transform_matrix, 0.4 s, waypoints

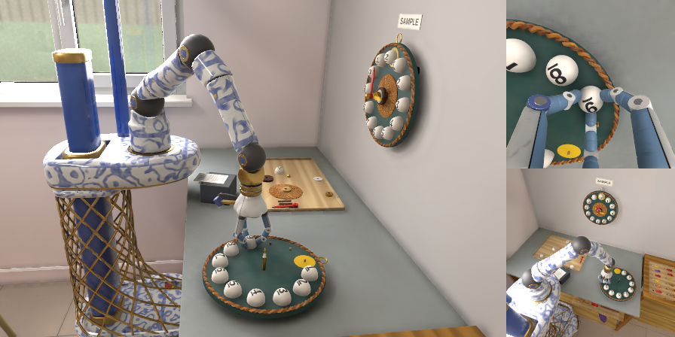R 373 -389 51, 0 -1 -100, 68 73 0, 31, tips 0 -23 145, 21 12 145, -20 12 145. Base. Camera 259 -1326 660, 11 92 -38, 99 -11 3
matrix: -0.729 0.685 0.003 0.373 0.685 0.729 -0.006 -0.389 -0.006 -0.002 -1.000 0.051; gripper: 0.031; thumb: 0.000 -0.023 0.145; index: 0.021 0.012 0.145; middle: -0.020 0.012 0.145
base: 0.000 0.000 0.000

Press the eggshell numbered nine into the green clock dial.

matrix: -0.729 0.685 0.000 0.373 0.685 0.729 -0.002 -0.389 -0.001 -0.001 -1.000 0.037; gripper: 0.015; thumb: 0.000 -0.003 0.135; index: -0.006 -0.003 0.129; middle: 0.006 -0.003 0.128
